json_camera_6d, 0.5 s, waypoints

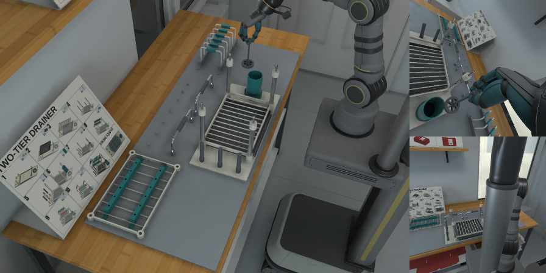R 159 -342 1502, 0 66 75, -97 19 -17, 6, tips 12 29 104, 20 47 106, 5 48 105. Base. Camera 1141, 0 -67 -74
{"arm": {"position": [0.159, -0.342, 1.502], "rotation": [0.250, 0.724, -0.643, -0.968, 0.185, -0.169], "gripper": 0.006, "thumb": [0.012, 0.029, 0.104], "index": [0.020, 0.047, 0.106], "middle": [0.005, 0.048, 0.105]}, "base": [0.000, 0.000, 0.000]}

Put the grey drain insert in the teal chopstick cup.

{"arm": {"position": [0.192, -0.316, 1.505], "rotation": [0.313, 0.702, -0.639, -0.950, 0.235, -0.206], "gripper": 0.000, "thumb": [0.015, 0.040, 0.100], "index": [0.019, 0.040, 0.103], "middle": [0.005, 0.045, 0.103]}, "base": [0.000, 0.000, 0.000]}
